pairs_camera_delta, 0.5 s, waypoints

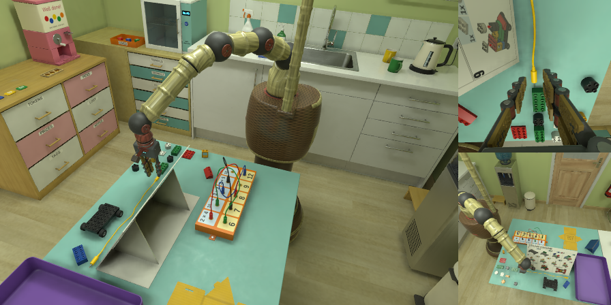R -326 83 1237, -1 68 73, -96 -22 19, 30. Base. Camera 887, 6 -80 -60

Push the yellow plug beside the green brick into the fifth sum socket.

position x=-4 y=+34 z=+18 rotation rx=-0.2 ry=+0.0 rz=+0.2 grip=-6 | base forward=+0 left=+0 turn_left=+0.0
